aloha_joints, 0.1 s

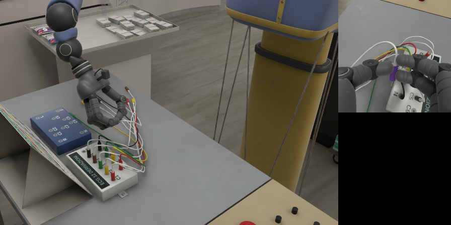R joints 72 50 -91 96 -52 21 128, 736 -154 160, -11 66 -75, 99 15 -1, 3, tips 0 -13 159, 15 11 160, -15 12 160. Torso joints 926. Base. Camera 1382 606 836, -64 -55 -54, -67 75 3
[1.252, 0.871, -1.595, 1.669, -0.901, 0.362, 2.227, 0.02, 0.000, -0.013, 0.159, 0.015, 0.011, 0.160, -0.015, 0.012, 0.160, 0.926, 0.000, 0.000, 0.000]

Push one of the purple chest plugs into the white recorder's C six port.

[1.102, 0.980, -1.491, 1.664, -0.653, 0.397, 2.353, 0.00, 0.000, -0.002, 0.153, 0.015, 0.002, 0.155, -0.015, 0.003, 0.155, 0.927, 0.000, 0.000, 0.000]
